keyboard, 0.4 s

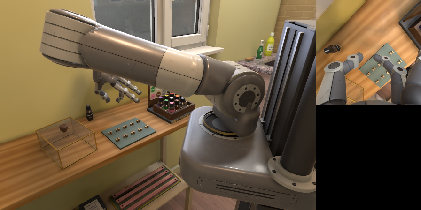R -217 413 885, 8 97 23, 99 -5 -12, 27, tips 0 -26 176, 30 125 157, 0 24 178, -30 124 157. Base. Camera 543, 0 45 89, 100 1 0

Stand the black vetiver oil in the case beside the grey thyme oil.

> a89 f3 w14 i4 q2 l1
